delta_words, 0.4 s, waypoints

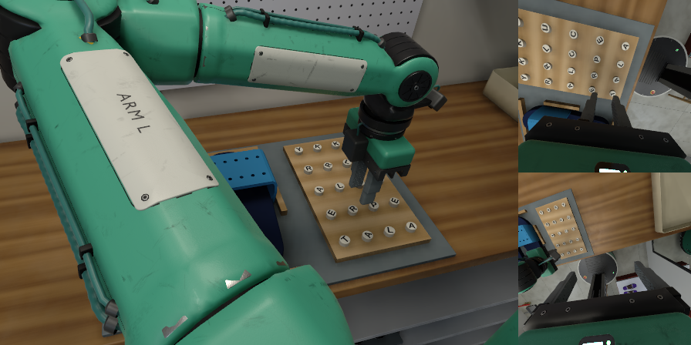R 420 165 484, 0 100 0, 99 0 15, 110. L 175 445 434, -1 100 -1, 28 0 -96, 28. Camera 565, 2 69 72, 100 -3 0

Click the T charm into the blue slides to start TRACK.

R right 0 tipaway 0 L left 18 down 82 near 35 ccw 23
